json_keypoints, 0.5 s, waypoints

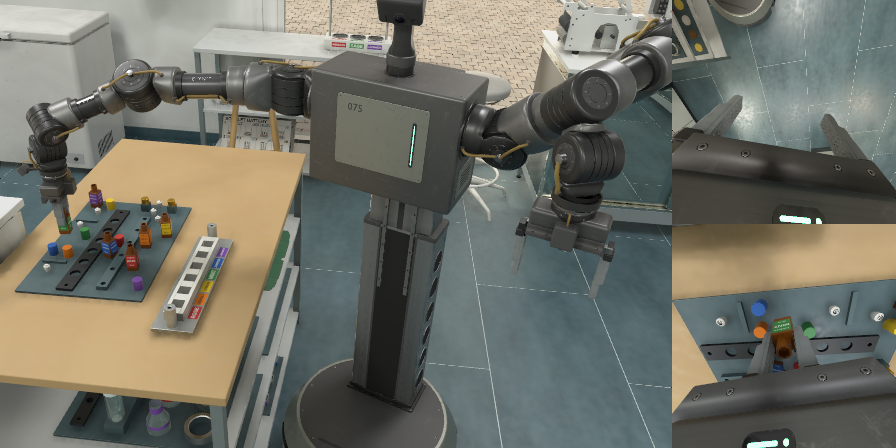R 357 -798 99, 0 0 -100, -85 -52 0, 27. L 436 436 421, 0 0 -100, 0 100 0, 110. Base. Camera 1307 474 990, -77 -37 -52, -46 89 4
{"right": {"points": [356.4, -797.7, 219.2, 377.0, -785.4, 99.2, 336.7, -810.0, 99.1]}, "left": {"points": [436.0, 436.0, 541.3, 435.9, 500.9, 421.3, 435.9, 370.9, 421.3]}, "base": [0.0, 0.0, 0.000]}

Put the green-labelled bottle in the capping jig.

{"right": {"points": [339.0, -701.4, 259.3, 355.2, -691.0, 139.3, 322.5, -711.0, 139.3]}, "left": {"points": [435.7, 437.2, 541.1, 435.7, 502.0, 421.0, 435.7, 372.0, 421.2]}}
